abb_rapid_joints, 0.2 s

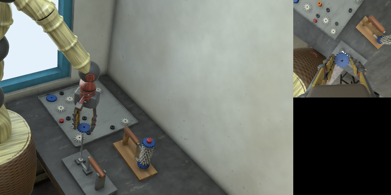R joints 23 10 -5 140 0 35 -66, 374 -141 243, -1 0 -100, 68 -73 -1, 53. Torso joints 286. Base. Camera -174 -1085 1295, 53 58 -62, 81 -56 17
MoveAbsJ [22.6,9.6,-4.6,140.0,0.1,35.2,-65.7], vmax, fine, tool0;
g_MoveTo 53.4;
Set_torso [286.1];
Set_base [0.0,0.0,0.0];

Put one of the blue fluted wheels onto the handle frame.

MoveAbsJ [25.0,9.6,-3.9,140.6,0.0,34.0,-68.0], vmax, fine, tool0;
g_MoveTo 44.6;
